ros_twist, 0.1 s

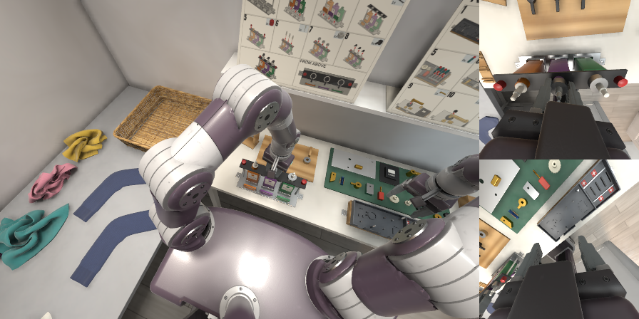R 376 -394 215, 0 1 -100, -53 -85 -1, 74. L 373 26 154, 0 1 -100, -23 -97 -1, 32. Base. Camera 5 23 820, 47 19 -86, 36 -93 0

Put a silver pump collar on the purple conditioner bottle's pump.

right_twist: {linear: {x: 0.000, y: 0.000, z: 0.000}, angular: {x: 0.00, y: 0.00, z: 0.00}}
right_gripper: {position: 0.074}
left_twist: {linear: {x: 0.000, y: 0.000, z: 0.000}, angular: {x: 0.00, y: 0.04, z: -2.22}}
left_gripper: {position: 0.020}
cmd_vel: {linear: {x: 0.000, y: 0.000}, angular: {z: 0.00}}
